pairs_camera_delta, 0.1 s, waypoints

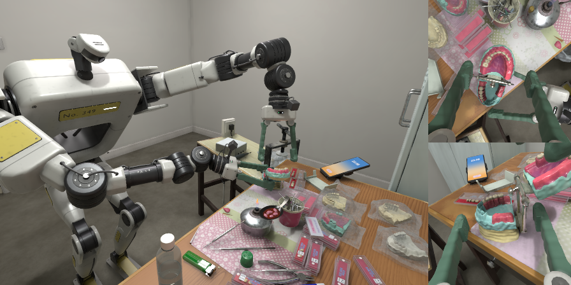R 190 123 844, 97 25 6, -3 37 -93, 110. L 203 46 751, -1 100 5, -100 -1 -2, 89. Camera 453, 1 -93 -37

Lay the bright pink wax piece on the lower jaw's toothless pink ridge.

R: position x=-59 y=-21 z=-8 rotation rx=-0.1 ry=-0.3 rz=-0.3 | L: position x=-49 y=-4 z=-27 rotation rx=+3.6 ry=-12.0 rz=-3.3 grip=-61
